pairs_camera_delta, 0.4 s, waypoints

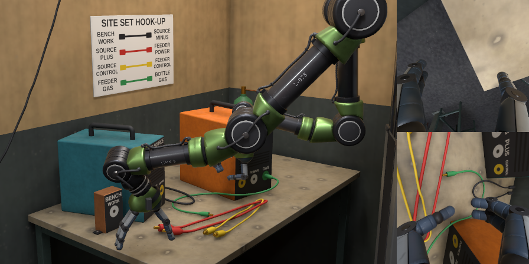R 87 151 1821, -52 78 35, -74 -62 28, 27, tips 0 -22 130, 12 21 130, -12 22 131. L -146 295 1448, -2 97 25, 94 -7 35, 126, tips 0 75 145, 12 -74 147, -12 -74 147. Base. Camera 712, 0 -97 -24

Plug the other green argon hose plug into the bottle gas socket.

R: position x=-34 y=+24 z=+1 rotation rx=-8.2 ry=+28.3 rz=-0.8 grip=+1 thumb thumb_x=+0 thumb_y=+0 thumb_z=+0 index index_x=+0 index_y=+1 index_z=+0 middle middle_x=+0 middle_y=+0 middle_z=-1 | L: position x=+0 y=+0 z=+0 | base forward=+0 left=+0 turn_left=+0.0
